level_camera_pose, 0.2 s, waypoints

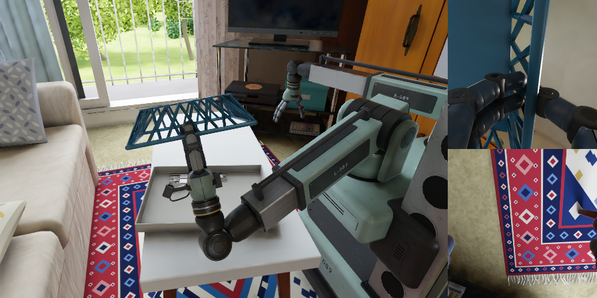R 323 576 1291, 0 100 0, -95 0 -31, 126, tips 0 -75 146, 12 74 147, -12 74 147. L -73 268 535, -22 -85 47, 11 -50 -86, 0, tips 0 10 146, 12 -5 144, -12 -5 145. Camera 991, 0 51 86, 100 0 0
R581644573500600500405500469126t500500500i500500500m500500500 L482567384478415547511450414000t500500500i500500500m500500500

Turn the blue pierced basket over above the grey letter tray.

L482564381479410537512460409000t500471483i500526483m500525484
